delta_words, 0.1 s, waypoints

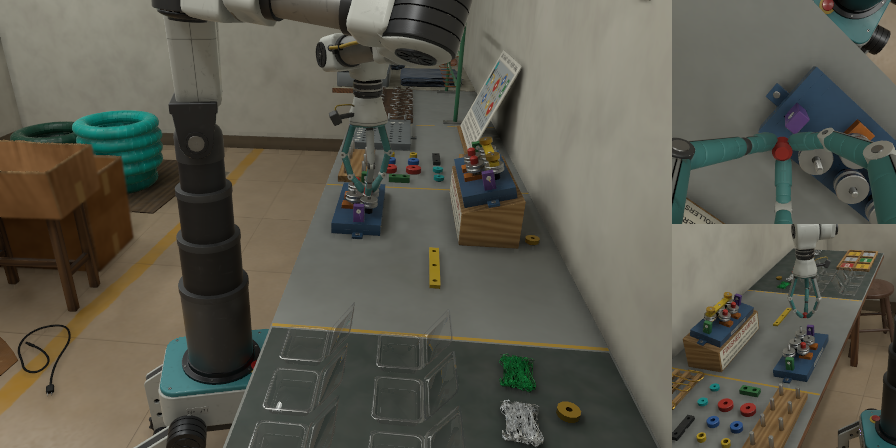R 69 439 1118, 2 100 1, -7 0 100, 12, tips 0 -13 198, 9 5 198, -12 6 199. Base. Camera 544, 0 42 91, 100 0 0

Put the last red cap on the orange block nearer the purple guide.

R left 27 down 9 away 83 tipleft 1 close 12t500511496i487492495m516490493 B500500500
